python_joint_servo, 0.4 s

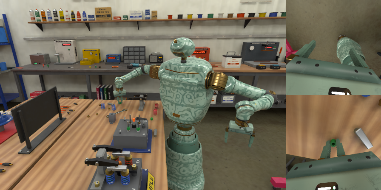R joints 108 131 -117 108 -127 85 -109, 151 -613 15, 1 0 -100, 90 -43 1, 18. L joints 127 126 -128 142 106 -115 75, 223 432 60, 0 0 -100, 29 -96 0, 110. Torso joints 276. Base. Camera 1199 555 661, -72 -60 -35, -64 77 -1
right.servo_j([1.887, 2.285, -2.034, 1.891, -2.211, 1.491, -1.903])
right.gripper.move(0.018)
left.servo_j([2.224, 2.202, -2.233, 2.477, 1.854, -1.999, 1.316])
left.gripper.move(0.110)
torso.move(0.276)
base.move(0.000, 0.000, 0.000)

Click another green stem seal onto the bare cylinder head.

right.servo_j([1.843, 2.265, -1.930, 2.062, -2.241, 1.602, -1.776])
right.gripper.move(0.000)
left.servo_j([2.223, 2.201, -2.232, 2.477, 1.856, -1.999, 1.317])
